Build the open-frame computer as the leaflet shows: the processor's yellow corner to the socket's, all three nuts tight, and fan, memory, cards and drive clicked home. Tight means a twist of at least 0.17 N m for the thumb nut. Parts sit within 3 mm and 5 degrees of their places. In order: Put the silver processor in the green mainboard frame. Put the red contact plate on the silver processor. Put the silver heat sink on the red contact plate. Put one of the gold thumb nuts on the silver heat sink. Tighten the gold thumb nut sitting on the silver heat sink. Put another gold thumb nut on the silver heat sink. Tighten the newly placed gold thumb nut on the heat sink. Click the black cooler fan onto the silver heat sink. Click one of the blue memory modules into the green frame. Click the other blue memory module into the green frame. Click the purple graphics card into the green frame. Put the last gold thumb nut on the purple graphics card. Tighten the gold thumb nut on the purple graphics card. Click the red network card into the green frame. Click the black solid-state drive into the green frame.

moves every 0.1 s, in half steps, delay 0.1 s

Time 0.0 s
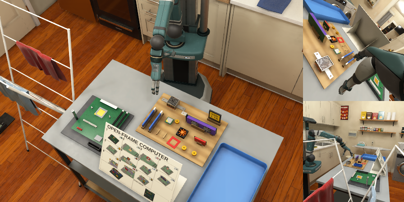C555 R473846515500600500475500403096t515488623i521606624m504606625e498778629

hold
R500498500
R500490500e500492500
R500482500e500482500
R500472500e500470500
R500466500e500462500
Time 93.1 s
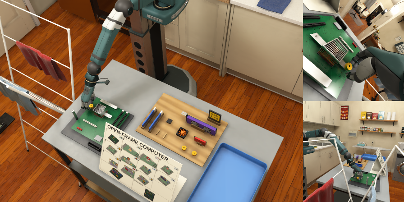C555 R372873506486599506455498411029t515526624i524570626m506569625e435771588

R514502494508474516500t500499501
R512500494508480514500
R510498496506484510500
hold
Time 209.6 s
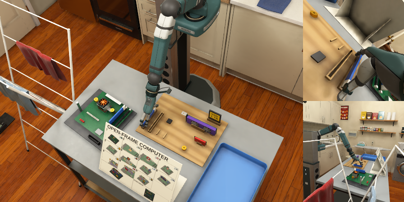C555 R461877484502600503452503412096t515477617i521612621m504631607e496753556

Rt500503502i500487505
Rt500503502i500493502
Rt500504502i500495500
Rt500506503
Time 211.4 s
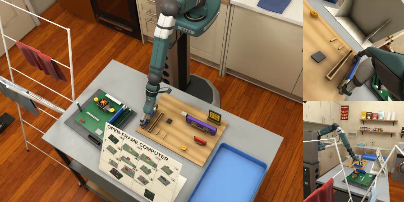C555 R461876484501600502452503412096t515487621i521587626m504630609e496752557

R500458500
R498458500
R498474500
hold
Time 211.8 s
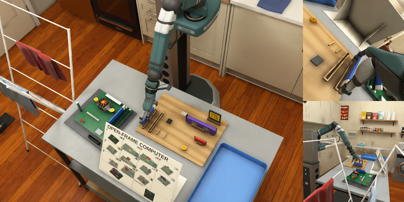C555 R461868484501600502452503412096t516487621i521587626m503630610e497747559

Rt498504501m501493503
hold
B499500500
R500498502498500500500 B490500500
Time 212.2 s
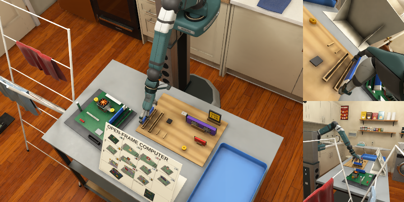C555 R461868484502600503452503412096t516487622i521587626m504630610e497747559

B475500500
B461500499
R494498502 B456500499
B463500499
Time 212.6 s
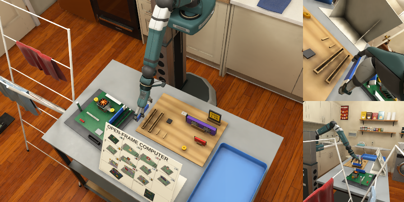C555 R449868492501600502452502413096t516487622i521587626m504631609e486747567

B479500499
hold
hold
hold
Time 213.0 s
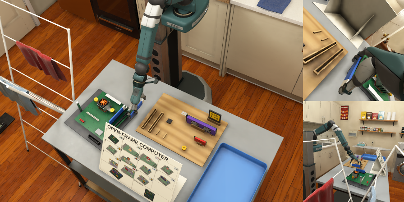C555 R445868494501600502451502413096t516487622i521587626m504631609e482747570

R498500502500500500500
hold
hold
R472500485500502502500
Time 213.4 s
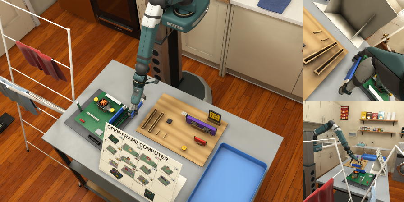C555 R445868495501600502452502413096t516487622i521587626m504631609e482747570

R441500469498506502500t497503500m502493503
R417502460498508502500
R411500458498508502500
R419498466498506502500
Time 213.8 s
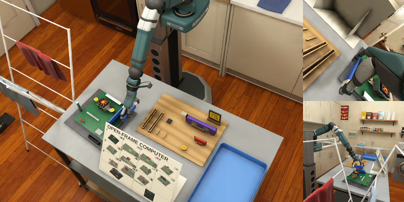C555 R430869487500600501448501415096t514487621i521587626m505631609e476755568

R435498476498506502500
R462500487t500503501m499493504
hold
hold
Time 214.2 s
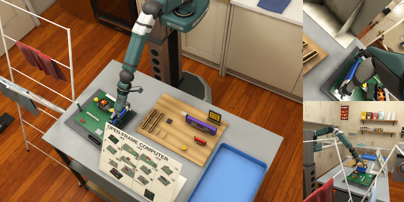C555 R422869484500600501445500416096t514486621i521587626m504630610e472760567

hold
R498504500498500502500
R496510500496500504500
R498514500
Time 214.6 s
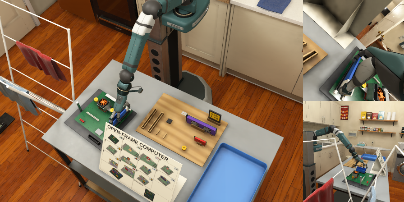C555 R421870484498600499445498416096t515487622i521587626m504631610e472761567

R500514500
R500514500
R500514502
R500514502
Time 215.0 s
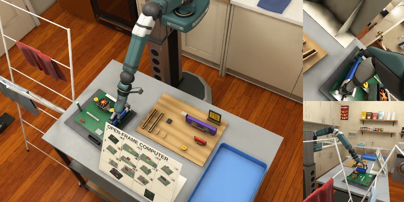C555 R421872484498600499445498416096t515487622i521587626m504631610e472763566

hold
hold
R500494500
R500484502
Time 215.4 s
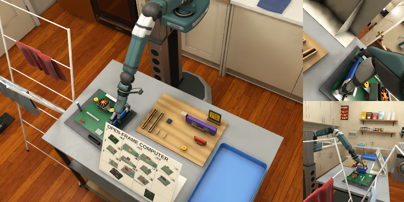C555 R421871484498600499445498416096t515487622i521587626m504631610e472763566

R502484500
hold
hold
hold
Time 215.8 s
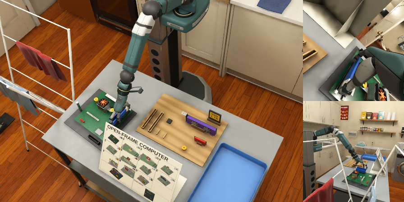C555 R421870484498600499446498416096t515487622i521587626m504631610e472761567

R500496498502502496500
R502494496504504494500
R502502496504504494500
R500512498
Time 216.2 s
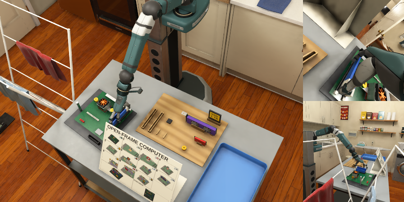C555 R421870483501600501444501417096t515487622i521587626m504631610e472762566

R498516500
R498516502
hold
hold
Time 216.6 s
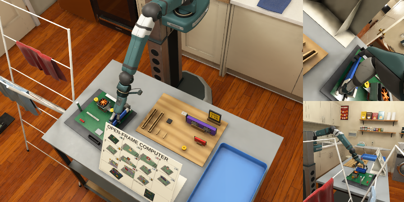C555 R421872483501600500444501417096t515487622i521587626m504631610e472764566

hold
R500498502500500500500
R502492502
R504492504498498502500
R504494504
